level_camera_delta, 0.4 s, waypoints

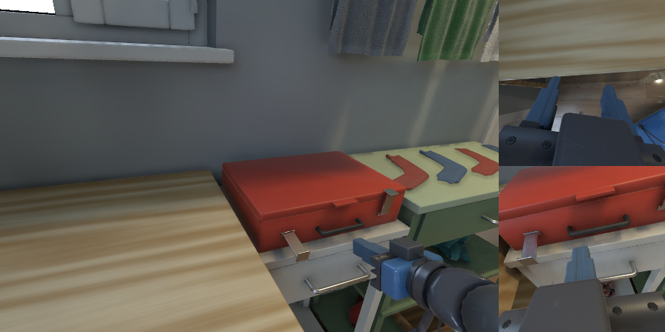R 226 340 417, -33 31 89, 94 0 34, 0. L -125 223 -69, -33 81 49, 95 29 15, 55. Base. Camera 1103, 2 41 91, 100 -5 0

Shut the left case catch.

R482507492 L500500500 B500500500
